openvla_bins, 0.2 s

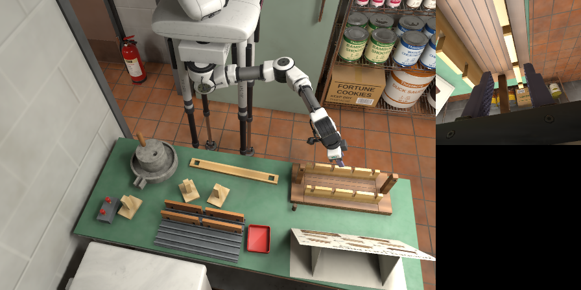R 502 59 1330, 51 55 66, 17 -82 55, 41. Base. Camera 1321, -6 -57 -82

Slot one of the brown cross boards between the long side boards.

101 138 112 128 129 129 94 128 128 128
